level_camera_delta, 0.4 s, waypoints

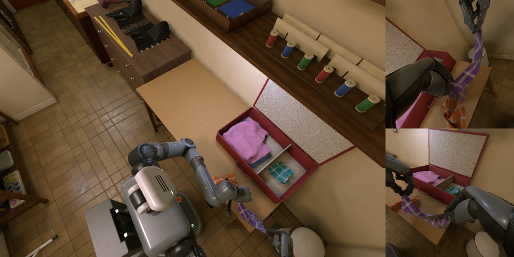R 364 999 -20, -32 88 36, 64 -8 76, 0, tips 17 41 124, 24 51 125, 6 45 124, -14 43 56. L 245 1019 131, -1 100 -1, -100 -1 -9, 0, tips 17 -40 124, 25 -58 123, 6 -49 125, -14 -43 56. Base. Camera 1218, 0 88 47, 100 0 0

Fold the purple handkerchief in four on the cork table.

R492474493496511509500t505535481i498480490m500486490r500500500 L489475495500497500500t505466482i499512495m500518489r500500500 B500500500
